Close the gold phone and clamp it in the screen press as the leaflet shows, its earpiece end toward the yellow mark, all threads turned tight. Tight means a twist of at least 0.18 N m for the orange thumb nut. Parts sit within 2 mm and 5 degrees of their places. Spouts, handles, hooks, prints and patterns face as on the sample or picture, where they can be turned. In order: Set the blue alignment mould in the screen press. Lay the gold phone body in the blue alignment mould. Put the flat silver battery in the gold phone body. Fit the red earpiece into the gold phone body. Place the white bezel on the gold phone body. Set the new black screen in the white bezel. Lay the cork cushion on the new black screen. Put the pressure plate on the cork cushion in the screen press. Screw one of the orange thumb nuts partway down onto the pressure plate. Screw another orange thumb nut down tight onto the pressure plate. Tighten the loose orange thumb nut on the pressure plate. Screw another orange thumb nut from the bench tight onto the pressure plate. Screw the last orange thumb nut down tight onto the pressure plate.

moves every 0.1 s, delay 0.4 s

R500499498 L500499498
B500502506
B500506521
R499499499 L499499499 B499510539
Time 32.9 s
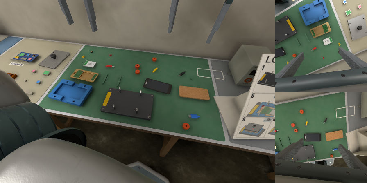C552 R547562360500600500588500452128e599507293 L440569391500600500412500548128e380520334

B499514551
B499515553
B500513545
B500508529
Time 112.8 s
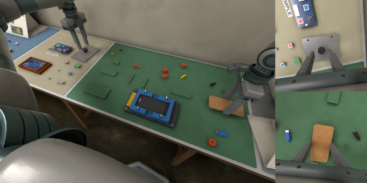C552 R598620324500600500534500594067e642517260 L416616426500600500545500589049e387539346

R433494500500501500500e466488536
R429498500e462490539
R428499499e459492540
R427499499e455493540
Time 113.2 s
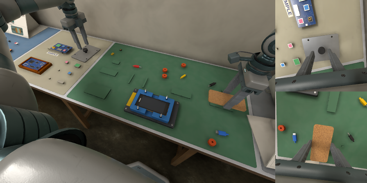C552 R589612325500600500534500594067e636510264 L416616426500600500545500589049e387539346

R427499499e452494539
R427500499e449495538
R427499499500501501500e447496536
R427499500e445498534
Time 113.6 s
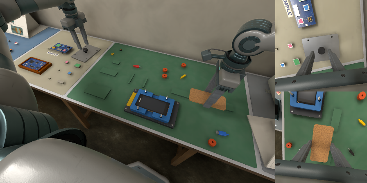C552 R564611325501600500535500594067e623507276 L416616426500600500545500589049e387539346

R428499500e444500532
R433503499e446504529
R441507499e451506525
R458515499
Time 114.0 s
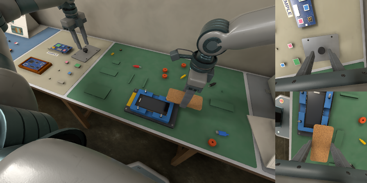C552 R544611325501600500536500593067e606504287 L416616426500600500545500589049e387539346

R474520499
R488521499
R495517499
R499510499
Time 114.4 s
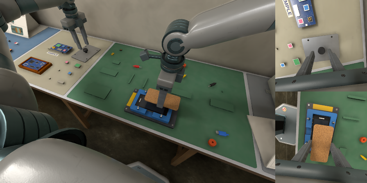C552 R521613325501600500536500593067e590505296 L416616426500600500545500589049e387539346

hold
hold
hold
hold
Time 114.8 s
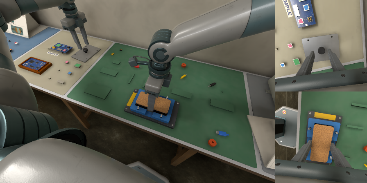C552 R518619325500600500536500593067e587509298 L416616426500600500545500589049e387539346

L501501499
R500501499 L501503499
R501503499 L502508499
R501505498 L502511499
R501505498 L501513499
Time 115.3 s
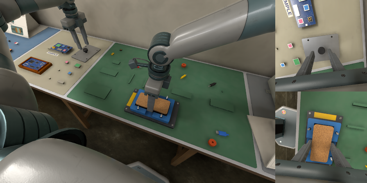C552 R518620325500600500536500593067e587510299 L416617426500600500545500589049e387539346

R500505498 L501514499
R500504499 L501513499
R500503499 L501512499
L500509499
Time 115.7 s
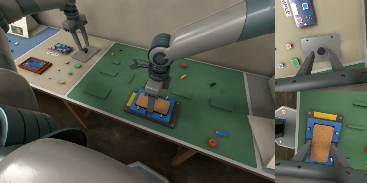C552 R518622325500600500536500593067e587510299 L417621426500600500545500589049e388540347

L500507499
hold
hold
hold
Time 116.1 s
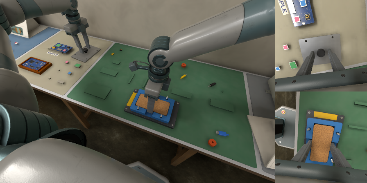C552 R518623325500600500536500593067e587511299 L417625426500600500545500589049e388542347

L500498498500500500473
hold
hold
L501498499
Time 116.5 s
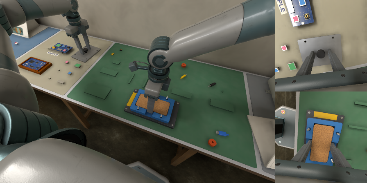C552 R518623325500600500536500593067e587511299 L417626427500600500545500589049e388542347

hold
hold
R500500499500500500509
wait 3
R500497498 L500497498
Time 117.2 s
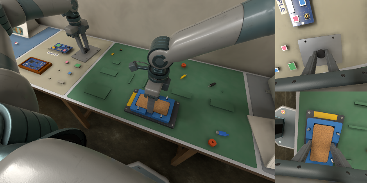C552 R518623325500600500536500593076e587511300 L417626427500600500545500589029e388542347

R500495498 L500493498
R501487499e501493497 L500484498
R501477499e503486493 L501472499
R502466499501499500500 L502462497500501500500e502487500
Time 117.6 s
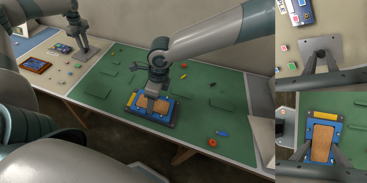C552 R518623324500600500536500593076e587511299 L417626426500600500545500589029e388542347

R505460498500496500500 L504455494500502500500e501485499
R517462498500488500467 L512459486500505500500e497485495
R533471498500476500500 L523468475500509500500
R551482498500465500500 L535480463500514500500
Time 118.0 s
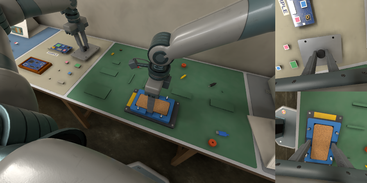C552 R518615325500600500536500593076e587507297 L417618426500600500546500589029e388540346

R564491498500455500500e562516477 L544489454500518500500
R572496498500450500500e565520473 L550495448500521500500
R574499498500447500500e564522470 L552497445500522500500
R575499498500446500500e561524467 L553498444499522500500
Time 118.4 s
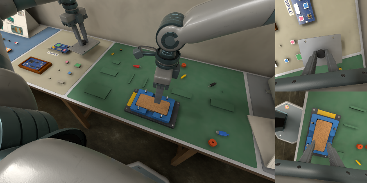C552 R527607325500600500515500599043e598504292 L423608420500600500553500585029e385536344

R575500498500446499500e558524464 L553498444499522500500
R575500498500446499500e553523462 L554499444499522499500
R573500498500447499500e548523462 L554499444499523499500
R564500497500454499500e539519466 L554499443499523499500
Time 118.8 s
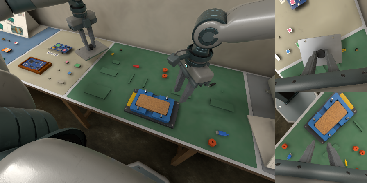C552 R549606325499600500460500592043e619511282 L439608404499600501571500570029e381536341

R549500498501464499500e528515474 L554499443499523500500
R532499498501477499500e517509483 L554499443499522500500
R517499499500487499500e508505492 L553499444499522500500
L554499444499522499500
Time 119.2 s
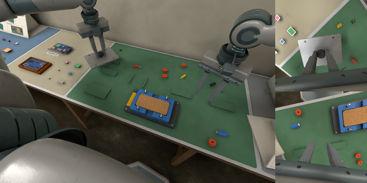C552 R572606325499600500416500555043e635518270 L456608387500600501586500551029e383535343

R502499499500498500500 L554499444499523499500e541483522
L554499443499523499500e547482523
L554499443499523500500e553481524
L554499443499522500500e559483524
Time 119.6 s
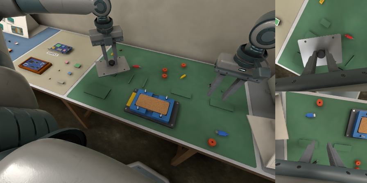C552 R580606325500600500407500537043e639520266 L473608370499600501596500528029e391530348

L554499443499522500500e566482522
L554499443499522500500e571482520
L554499443499522499500e574485517
L552500445499522499500e577488513
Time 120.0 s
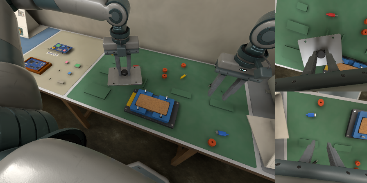C552 R580606325500600500407500536043e639520266 L490608353499600501600501503029e407524355

L549503449499520499500e573492510
L539505459499516499500
L527506472499511499500
L515505484
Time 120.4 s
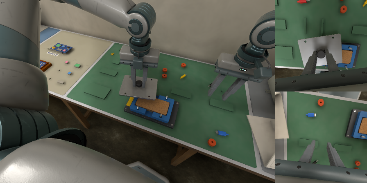C552 R580606325500600500407500536043e639520266 L507608336499600501598501479029e429519361

L506503492500503500500
hold
L501499498
hold
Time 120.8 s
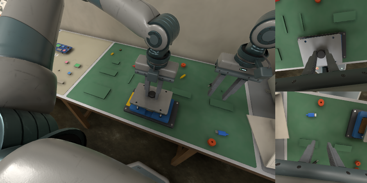C552 R580606325500600500407500536043e639520266 L517610325500600500594500465029e445517363

hold
hold
hold
L499499499
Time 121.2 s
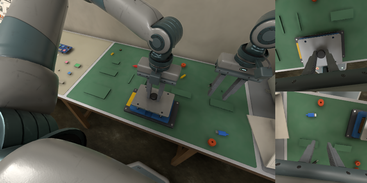C552 R580606325500600500407500536043e639520266 L518610325500600500593500464029e447518363

L499500500
R499500500
hold
hold
R500499499
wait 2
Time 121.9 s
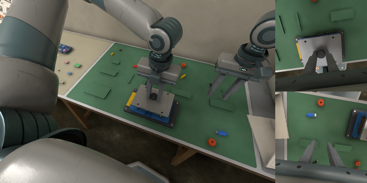C552 R580606325500600500407500536043e639520266 L517610325500600500593500464029e447518363

L499499499
L499501499
L498504498
L499507498
L499509499
L499510499
L499510499
